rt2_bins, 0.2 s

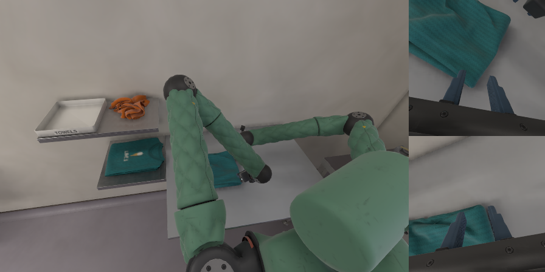R 797 -2 115, 58 10 -81, 4 -99 -10, 38. L 576 0 119, 60 16 -79, 37 -92 10, 38. Base. Camera -26 284 966, 73 -9 -67, -10 -99 2

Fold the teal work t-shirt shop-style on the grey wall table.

0 127 122 124 129 121 128 166 131 120 123 144 127 105 167 128 128 128
